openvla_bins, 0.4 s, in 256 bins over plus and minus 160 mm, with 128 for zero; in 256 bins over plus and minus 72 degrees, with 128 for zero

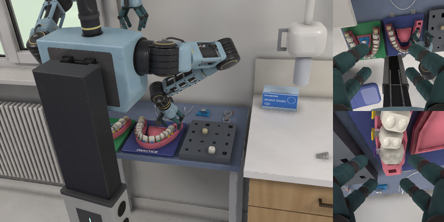R 30 51 1573, 29 56 78, -86 -20 47, 51, tips 19 -34 131, 19 33 132, -19 24 130, -19 -24 130. L -135 -358 1495, 8 86 50, 92 14 -38, 50, tips 19 33 131, 19 -33 131, -19 -33 131, -19 33 131. Base. Camera 913, -8 -86 -50

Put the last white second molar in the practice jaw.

144 124 105 133 171 152 127 128 129 128 128 127 128 128 129 128 128 127 128 128 128 128 128 128 128 115 128 128 128 128 128 128 128 128 128 128 128 128 128 128 128
